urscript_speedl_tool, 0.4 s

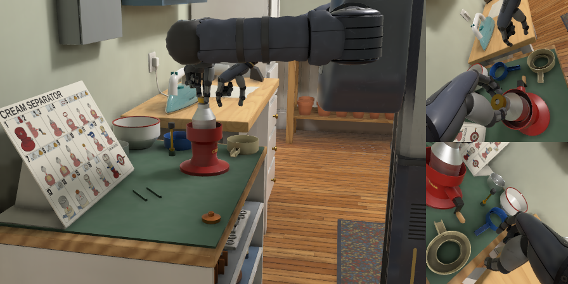R 57 358 1750, 0 100 0, -98 0 -22, 36, tips 15 12 124, 15 82 125, 7 44 75, -10 40 65, -22 39 59. L -25 295 1514, 0 100 -1, 24 -1 -97, 27, tips 16 -26 124, 24 -67 125, 6 -69 125, -9 -40 61, -21 -39 55. Base. Camera 517, 0 27 96, 100 0 0

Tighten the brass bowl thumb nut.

speedl(in_tool([0.000, 0.000, 0.000, 0.00, 0.00, 0.00]), a=5) # right
rq_move(161) # right
set_thumb([0.000, 0.000, 0.000]) # right
set_index([0.000, 0.000, 0.000]) # right
set_middle([0.000, 0.000, 0.000]) # right
set_ring([0.000, 0.000, 0.000]) # right
set_little([0.000, 0.000, 0.000]) # right
speedl(in_tool([-0.001, -0.001, 0.000, -0.01, -0.02, 1.60]), a=5) # left
rq_move(223) # left
set_thumb([0.000, 0.000, 0.000]) # left
set_index([0.000, 0.000, 0.000]) # left
set_middle([0.000, 0.000, 0.000]) # left
set_ring([0.000, -0.002, -0.005]) # left
set_little([-0.002, -0.003, -0.008]) # left
set_base([0.000, 0.000, 0.000])
